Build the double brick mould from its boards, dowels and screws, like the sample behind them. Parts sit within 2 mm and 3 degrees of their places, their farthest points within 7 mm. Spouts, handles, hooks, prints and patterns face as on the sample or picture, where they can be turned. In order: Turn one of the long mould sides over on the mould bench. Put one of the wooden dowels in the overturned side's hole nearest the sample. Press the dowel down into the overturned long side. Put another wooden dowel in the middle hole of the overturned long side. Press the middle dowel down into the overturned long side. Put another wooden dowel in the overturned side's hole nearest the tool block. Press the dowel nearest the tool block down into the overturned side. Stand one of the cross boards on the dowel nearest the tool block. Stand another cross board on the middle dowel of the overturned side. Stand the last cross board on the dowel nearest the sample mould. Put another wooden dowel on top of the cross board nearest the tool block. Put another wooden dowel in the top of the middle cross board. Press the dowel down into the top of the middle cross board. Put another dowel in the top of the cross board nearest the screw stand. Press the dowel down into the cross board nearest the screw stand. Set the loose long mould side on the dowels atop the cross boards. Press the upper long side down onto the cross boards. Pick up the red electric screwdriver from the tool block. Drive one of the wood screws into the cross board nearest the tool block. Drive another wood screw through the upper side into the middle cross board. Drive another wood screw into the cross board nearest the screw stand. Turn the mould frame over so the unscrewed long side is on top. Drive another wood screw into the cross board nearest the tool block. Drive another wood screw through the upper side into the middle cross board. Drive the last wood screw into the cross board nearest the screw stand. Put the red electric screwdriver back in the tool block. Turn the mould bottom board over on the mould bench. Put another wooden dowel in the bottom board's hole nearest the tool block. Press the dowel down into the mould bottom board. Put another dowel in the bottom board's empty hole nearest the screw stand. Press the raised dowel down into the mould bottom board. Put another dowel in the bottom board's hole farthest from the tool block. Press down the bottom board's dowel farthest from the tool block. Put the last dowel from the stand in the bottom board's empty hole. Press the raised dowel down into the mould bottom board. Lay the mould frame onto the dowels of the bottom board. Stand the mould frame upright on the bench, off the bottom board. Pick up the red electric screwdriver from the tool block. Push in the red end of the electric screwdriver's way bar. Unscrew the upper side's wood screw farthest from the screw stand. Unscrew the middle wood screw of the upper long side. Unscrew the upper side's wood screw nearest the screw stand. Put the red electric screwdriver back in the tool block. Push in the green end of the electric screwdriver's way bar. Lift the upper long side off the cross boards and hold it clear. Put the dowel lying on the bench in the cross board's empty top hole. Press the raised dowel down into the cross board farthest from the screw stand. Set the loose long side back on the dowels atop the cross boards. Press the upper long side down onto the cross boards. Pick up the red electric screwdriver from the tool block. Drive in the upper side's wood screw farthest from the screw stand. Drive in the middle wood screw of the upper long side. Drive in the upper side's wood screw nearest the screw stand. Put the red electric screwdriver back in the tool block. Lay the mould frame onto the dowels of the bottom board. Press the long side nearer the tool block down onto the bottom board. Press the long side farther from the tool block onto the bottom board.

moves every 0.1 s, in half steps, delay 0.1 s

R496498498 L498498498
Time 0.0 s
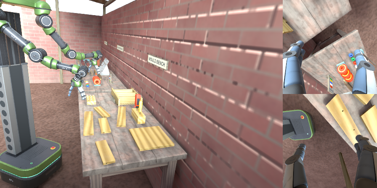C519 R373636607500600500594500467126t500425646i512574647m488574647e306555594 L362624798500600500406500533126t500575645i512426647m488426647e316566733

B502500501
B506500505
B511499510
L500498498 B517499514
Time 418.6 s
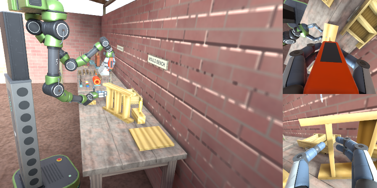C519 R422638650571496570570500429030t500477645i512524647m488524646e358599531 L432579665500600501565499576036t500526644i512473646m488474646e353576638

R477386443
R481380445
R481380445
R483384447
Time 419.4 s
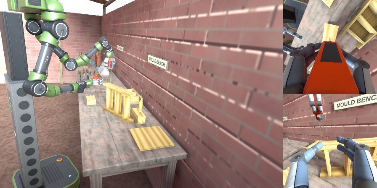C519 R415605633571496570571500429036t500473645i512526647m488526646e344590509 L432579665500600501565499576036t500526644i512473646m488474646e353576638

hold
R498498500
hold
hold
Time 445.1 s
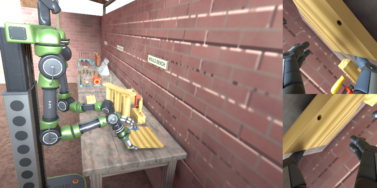C519 R502670513569552551493435576113t500430643i512560647m488560647e384639464 L487670556585552502459565564112t500569643i512440646m488440647e365640570

hold
hold
hold
R494506528
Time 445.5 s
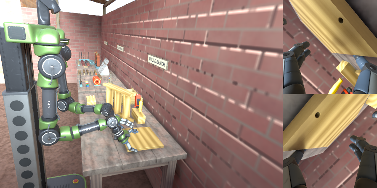C519 R502673513569551551492436576112t500431643i512560647m488560647e383639463 L487674557585552503459564565110t500568644i512440646m488440647e365639570

R496506526 L512502473t500477504i500505500m500504500
R497506516 L506500492t500490503i500513500m500512500
R502504504 L499494512t500493502m500512500
R508498492 L492470531t500494502i500513500m500512500
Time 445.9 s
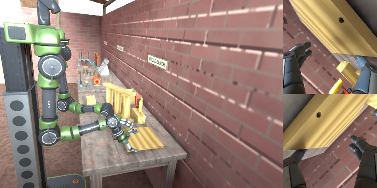C519 R502674512569552551493435576107t500435644i512560647m488560647e383639463 L487674557586552502460565565105t500569643i512447646m488447647e364640570

R513486479 L490438541i500512500m500512500
R512462473t500522500 L508404538490500495500t500493502i500512500m500512500
R508442471t500509500 L528386530498502496500t500494502i500512500m500512500
R506426474t500482501 L556388525508504498500i500512500m500512500
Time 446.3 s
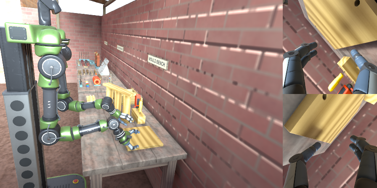C519 R504670508568550554494430572074t500469646i512560647m488560647e383639464 L488660564587550498462569561085t500564645i512463646m488462647e364640571

R505422482t500473500 L576392526516506497500i500512500m500512500
R503444490t500474499 L582394531520506497500i500512500m500512500
R500472496 L576392540522508499500i500512500m500512500
R498490498 L565388548524508501500i500512500m500512500
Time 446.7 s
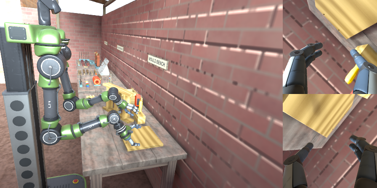C519 R505660506568550554494430571099t500444647i512560647m488560647e385640465 L500644568587549499465564569073t500564645i512475646m488474647e376638569

Rt500497499 L551386557526510502500i500511500m500512500
L534386568530510506500t500493501i500502499m500502499
L519390581533510508500t500479501i500508496m500508496
L497400594533510514500t500493500i500503500m500503500
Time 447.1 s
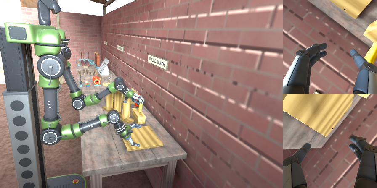C519 R505659506568550554494430571104t500439646i512560647m488560647e385640465 L509625578586551502468551580060t500561646i512485646m488484646e392633569

L480414603533508518500t500490499
L460434612531508524500t500490499
L449450615528506528500
L439468620524504531500t500488500m500501500
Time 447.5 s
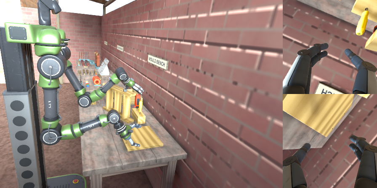C519 R505659506568550555494430571104t500439645i512560647m488560647e385640465 L505611597580560508468530590041t500546645i512488646m488487647e401629573

L435482620522502533500t500488500
L433496620518500533500t500488500
L433504618514500535500t500488500
L433510618508498534500t500488500
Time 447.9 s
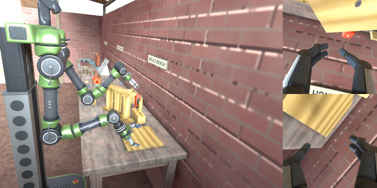C519 R505659506568549555494430571104t500439645i512560647m488560647e385640465 L494608618567573515466513593027t500532645i512488646m488488646e404627580

L433514618506494534500t500488500
L431518618502492532500t500488500
L431520616500490532500t500494498i500505498m500505498
L429522616498488530500t500483492i500515494m500514494
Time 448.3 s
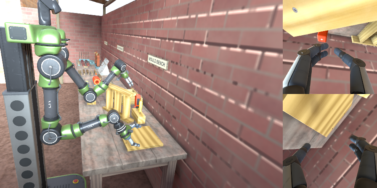C519 R505659506568550554494430571104t500439645i512560647m488560647e385640465 L482611639550584519461503592013t500518646i512488646m488488646e404625589

L429524614496486528500t500497500i500501500m500500501
L426528612493484524500t500490497i500505498m500506498
L426528612491484523500t500506504i500491503m500492503
L422532611489482521500t500503503
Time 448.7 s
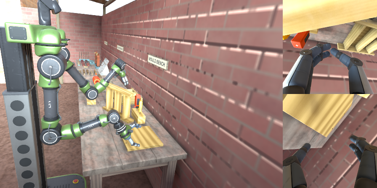C519 R505659506568550554494430571104t500439645i512560647m488560647e385640465 L469616659534592519454499589000t500509642i512495644m488494645e404623599

L420532607489480519500
L416534603489478517500
L414536599489476517500i500499501
L409538595489474515500
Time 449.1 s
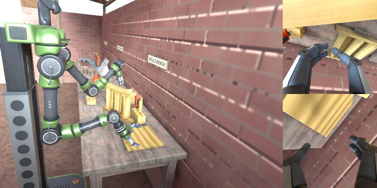C519 R505659506568550554494430571104t500439645i512560647m488560647e385640465 L455623678521597515444499583008t500513646i512488646m488489646e401621608

L407540594489474513500
L403544588489472511500
L401546582488470509500
L396550576488470509500
